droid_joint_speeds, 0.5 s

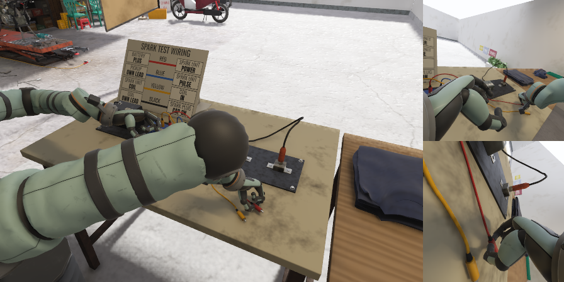R joints 111 64 -131 100 69 -70 105, 571 -385 8, -11 -48 -87, 97 -23 0, 1, tips 15 29 90, 16 48 91, 5 38 52. L joints 73 41 -56 121 47 -60 136, 478 -94 181, -5 -88 -48, -100 6 -1, 16, tips 14 -19 91, 14 -60 92, 5 -37 62. Torso joints 187. Base. Camera 101 -575 572, 66 49 -57, 60 -80 1

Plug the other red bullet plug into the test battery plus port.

[0.38, 0.30, 0.13, 0.15, 0.41, -0.07, -0.41, 1.00, -0.001, -0.013, 0.013, -0.002, 0.013, 0.012, 0.000, 0.001, -0.001, -0.01, 0.00, 0.00, -0.01, -0.01, 0.01, -0.01, 0.79, 0.000, 0.000, 0.000, 0.000, 0.000, 0.000, 0.000, 0.000, 0.000, 0.003, 0.000, 0.000, 0.000]
